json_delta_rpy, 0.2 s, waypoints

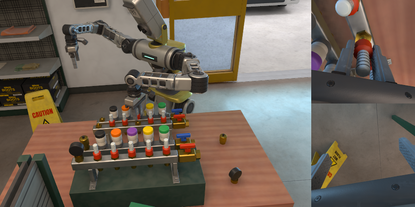R 321 -440 1098, 0 0 -100, 65 76 0, 110. L 407 182 1010, 0 1 -100, 97 23 0, 28. Base. Camera 1109 989 1759, -61 -58 -54, -67 74 -5

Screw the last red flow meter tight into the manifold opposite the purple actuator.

{"right": {"position": {"x": -0.1, "y": -0.1, "z": 0.0}}, "left": {"position": {"x": 0.0, "y": 0.0, "z": -10.0}, "rotation": {"roll": -0.2, "pitch": -0.2, "yaw": 0.0}, "grip": 0.00}}
